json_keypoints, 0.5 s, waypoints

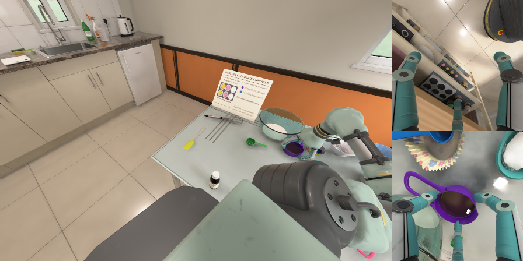R 80 -676 30, 22 -10 -97, -11 99 -13, 78, tips 0 -52 146, 36 21 146, -40 25 146. L 66 622 140, 0 0 -100, -1 -100 0, 142, tips 0 82 147, 71 -41 147, -71 -41 147. Base. Head -40 45. Camera 82 -53 548, 54 -46 -70, -64 -77 0
{"right": {"points": [53.8, -664.2, 146.8, 85.3, -724.7, 36.6, 74.3, -628.3, 24.0], "thumb": [0.0, -51.6, 146.3], "index": [36.3, 21.2, 146.0], "middle": [-40.2, 24.8, 146.3]}, "left": {"points": [65.6, 621.6, 260.5, 65.3, 540.7, 140.3, 66.4, 702.8, 140.7], "thumb": [0.0, 82.0, 146.6], "index": [71.1, -41.0, 146.5], "middle": [-71.1, -41.0, 146.5]}, "base": [0.0, 0.0, 0.000], "head": [-0.698, 0.781]}

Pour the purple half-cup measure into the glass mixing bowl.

{"right": {"points": [43.2, -658.7, 170.2, 73.9, -712.0, 59.1, 64.6, -630.1, 48.3], "thumb": [0.0, -38.6, 144.7], "index": [24.6, 14.2, 143.0], "middle": [-25.3, 13.6, 143.3]}, "left": {"points": [65.7, 621.4, 260.5, 65.4, 540.6, 140.4, 66.6, 702.7, 140.7]}, "head": [-0.697, 0.780]}
